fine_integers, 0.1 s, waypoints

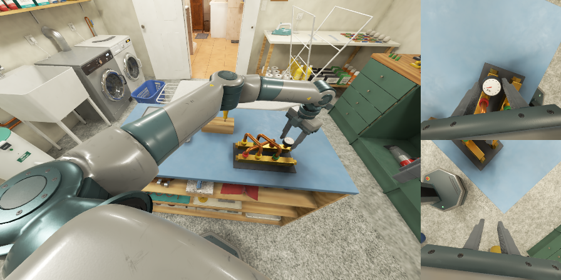R 569 -379 234, 0 0 -100, 86 -50 0, 36. L 691 -89 93, -1 0 -100, -63 -78 0, 61. Base. Head 28 49. Camera 125 34 618, 57 31 -76, 48 -88 0
56924,-37929,23422,27233,15630,10,3607,69100,-8914,9267,-29606,10484,102,6092,0,0,0,4956,8596

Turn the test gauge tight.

56919,-37941,23420,27171,15595,122,3607,69051,-8913,9300,-31340,816,26,6092,0,32,-2,4870,8592
